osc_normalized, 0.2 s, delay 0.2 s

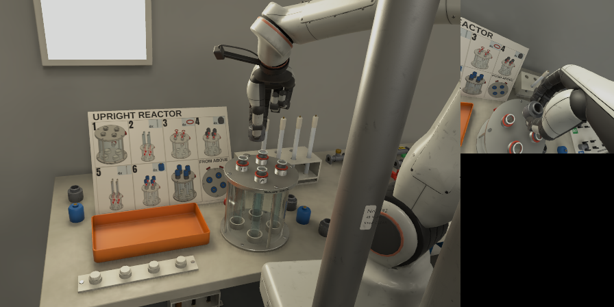R 467 151 302, 1 -1 -100, 97 -25 1, 32, tips 22 42 176, 34 96 178, 9 95 178, -15 61 79, -31 59 72. Base. Camera -405 374 642, 89 -16 -42, -15 -99 7

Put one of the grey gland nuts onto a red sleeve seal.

[-0.008, 0.026, -0.085, 0.001, -0.001, 0.048, 0.74, 0.000, 0.000, 0.000, 0.000, 0.000, 0.000, 0.000, 0.000, 0.000, 0.000, 0.000, 0.000, 0.000, 0.000, 0.000, 0.000, 0.000, 0.000]
